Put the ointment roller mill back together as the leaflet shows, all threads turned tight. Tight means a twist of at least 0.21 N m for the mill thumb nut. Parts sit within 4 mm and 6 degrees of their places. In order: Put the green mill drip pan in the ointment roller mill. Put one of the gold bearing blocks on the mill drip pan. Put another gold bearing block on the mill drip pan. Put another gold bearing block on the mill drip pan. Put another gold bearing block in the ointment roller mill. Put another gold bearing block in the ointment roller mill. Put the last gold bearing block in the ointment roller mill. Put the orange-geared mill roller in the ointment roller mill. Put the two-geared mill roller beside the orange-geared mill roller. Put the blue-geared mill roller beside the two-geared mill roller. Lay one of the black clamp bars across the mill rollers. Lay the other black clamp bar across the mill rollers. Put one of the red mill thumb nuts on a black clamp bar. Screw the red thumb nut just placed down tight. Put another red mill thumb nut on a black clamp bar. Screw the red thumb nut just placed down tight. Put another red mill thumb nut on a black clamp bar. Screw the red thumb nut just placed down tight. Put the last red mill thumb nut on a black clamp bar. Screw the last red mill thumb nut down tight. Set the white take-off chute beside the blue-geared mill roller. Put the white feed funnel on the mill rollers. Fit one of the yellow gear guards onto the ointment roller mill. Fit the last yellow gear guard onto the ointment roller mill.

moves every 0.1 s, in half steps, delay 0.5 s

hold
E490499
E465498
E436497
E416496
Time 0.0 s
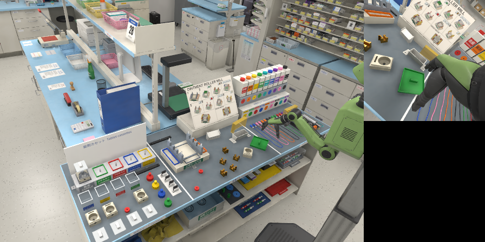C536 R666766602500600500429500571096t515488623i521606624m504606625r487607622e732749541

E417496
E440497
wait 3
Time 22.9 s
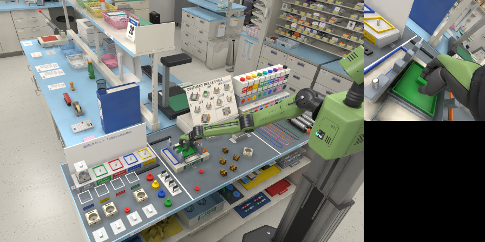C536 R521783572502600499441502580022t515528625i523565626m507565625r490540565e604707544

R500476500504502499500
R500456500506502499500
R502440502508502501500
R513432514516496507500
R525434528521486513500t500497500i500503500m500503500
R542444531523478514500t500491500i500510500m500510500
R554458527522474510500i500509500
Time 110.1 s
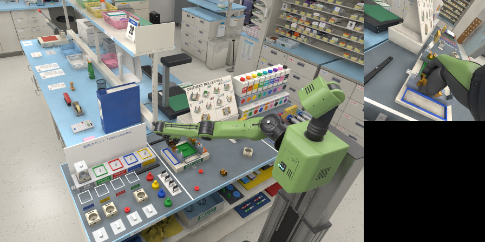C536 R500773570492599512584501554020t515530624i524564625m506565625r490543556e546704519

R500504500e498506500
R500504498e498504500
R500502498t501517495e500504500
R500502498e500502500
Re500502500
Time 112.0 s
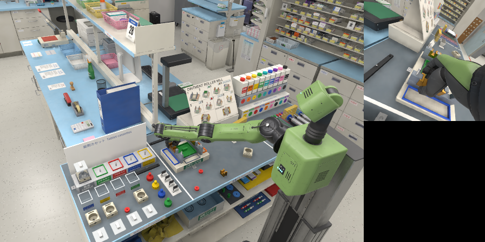C536 R499776570491599512584501554028t515526624i524569625m506569625r490543556e546707519

Rr500500503
R500498500
R500492500
R500480500e500480500
R500464500e500462500
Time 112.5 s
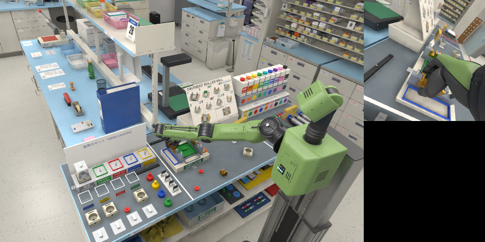C536 R499776570491599512584501554032t515523624i524570625m506570625r490540564e546707519

R502452498e500454500
R502444498e500454502
R502446500e500452502
R502452500e500454500
R502456500e500454500
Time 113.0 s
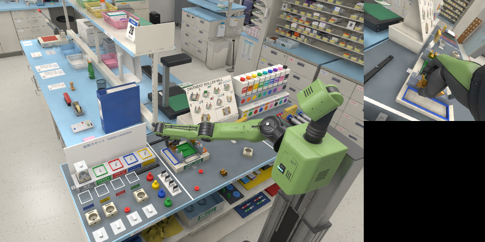C536 R499773570492599512584501554032t515523624i524570625m506570625r490540566e546706520

R502454498e500454500
R502452498e500454500
R502456498e500454500
R502466500e500456498
R500482500e500472498
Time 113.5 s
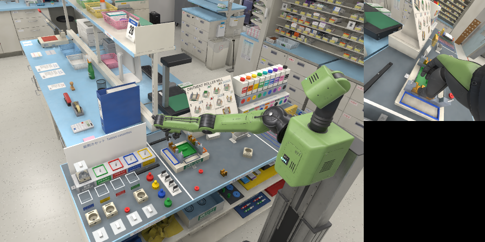C536 R499758570492599512584500554032t515523624i524570625m506570625r490540566e546691520

R500494500
hold
hold
hold
hold
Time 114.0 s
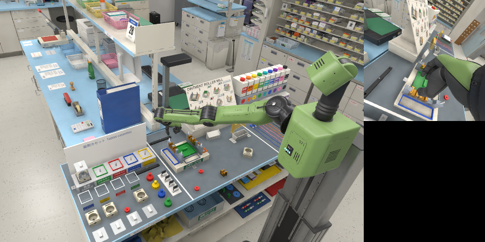C536 R500749570491599512584501554032t515523624i524570625m506570625r490540566e546680519

B497500505
B491500519
R500498498 B483499536
R501498496 B478499547
B478499543
B485500529
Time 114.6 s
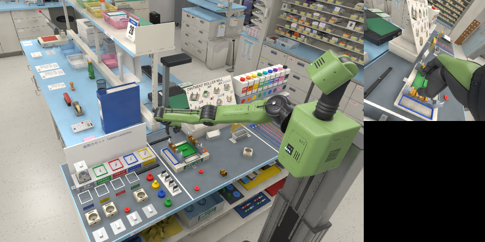C536 R499749570492599512584501554032t515523624i524570625m506570625r490540566e546680519

hold
R496502504
hold
hold
hold
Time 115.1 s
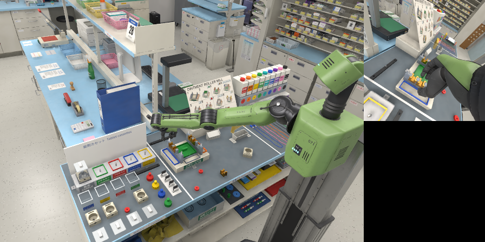C536 R493749555490599511577501564032t515523624i524570625m506570625r490540566e545680511

hold
hold
hold
R496506500502492498500t500497500i500503500m500504500
R496508500504482498500t500496500i500504500
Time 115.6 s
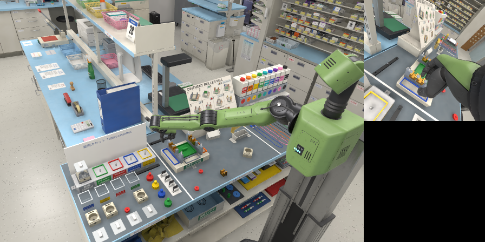C536 R492749553490599510576501565032t515523624i524570625m506570625r490540566e545680509

R496512502506472496500
R496514502506466496500
R496514504508464496500
R496514504508464496500
R498512502508464496500
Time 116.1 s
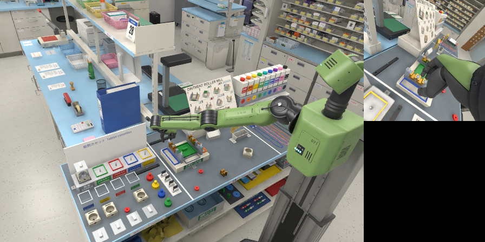C536 R492749553490599511574500567033t515523624i524571625m506571625r490540566e546681510

R500512500508464496500
R500510500508464498500
R502508498508462498500
R502508496508462496500
R504508494508464496500
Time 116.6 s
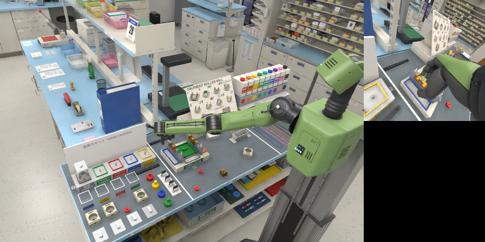C536 R491753554491599514549492587040t515519624i524574625m506574625r490540566e556691515

R505506490508464496500
R507506488508464496500
R507506486506464496500
R509508483506464496500
R511508479506462496500
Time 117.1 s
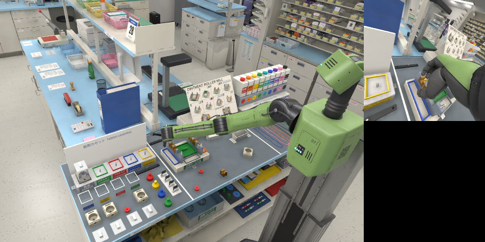C536 R491755554489598518519484597040t515519624i524574625m506574625r490540566e565696522

R513510477506462494500
R515510475504464494500
R519512473504464494500
R520512471504464494500
R522512469504464492500
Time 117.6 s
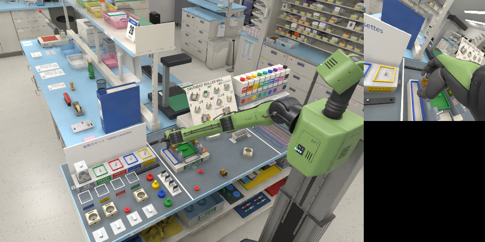C536 R493757551487597520486478597040t515519624i524574625m506574625r490540566e575698530

R524514467502462492500
R528516466502462492500
R532518466501464490500
R534518466501464490500
R536520466499464490500
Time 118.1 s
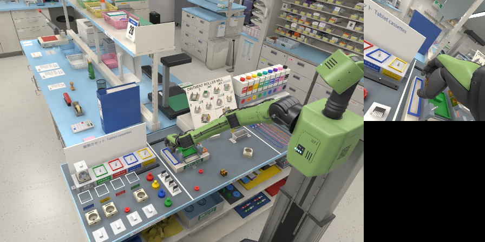C536 R498760544485597519453476585040t515519624i524574625m506574625r490540566e584696538

R540522466499464490500
R544522466499464488500
R546522467499464488500
R549524471497466488500
R551524473497466488500
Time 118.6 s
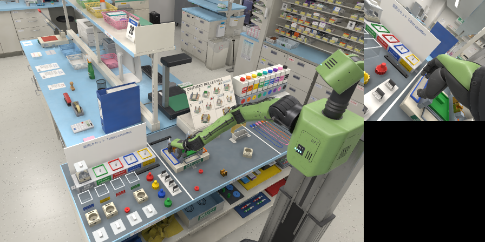C536 R505763536488598517425480563040t515519624i524574625m506574625r490540566e591692544

R553524475497464488500
R555524479499464488500
R559526487499464488500
R562528495499466488500
R562528497497466488500
